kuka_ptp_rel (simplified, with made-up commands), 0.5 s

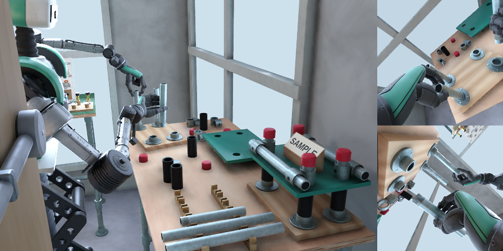R joints 44 14 -71 106 -21 -31 -29, 480 191 181, 97 22 -1, -22 97 -1, 17, tips 15 30 124, 22 62 125, 4 62 126, -13 64 122, -27 59 109. L joints 46 113 -47 119 95 -43 13, 409 441 193, -1 1 -100, -100 5 1, 17, tips 22 -32 124, 23 -64 125, 5 -63 125, -10 -41 57, -22 -41 52. Torso joints 291. Base. Camera 183 -1182 566, 27 91 -32, 96 -29 -3

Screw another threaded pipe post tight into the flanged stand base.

R: PTP_REL {A1 0.29, A2 -0.23, A3 0.07, A4 -0.53, A5 0.23, A6 0.23, A7 0.01}
R: GRIP(2.0)
L: PTP_REL {A1 0.20, A2 0.71, A3 1.95, A4 0.76, A5 -1.06, A6 -1.39, A7 4.04}
L: GRIP(23.1)
L: SET_thumb({thumb_x 8.0, thumb_y 24.6, thumb_z 8.2})
L: SET_index({index_x 0.7, index_y -14.7, index_z 4.5})
L: SET_middle({middle_x -0.3, middle_y -13.5, middle_z 5.2})
L: SET_ring({ring_x 0.9, ring_y 0.7, ring_z 1.4})
L: SET_little({little_x -0.2, little_y 1.2, little_z 1.4})
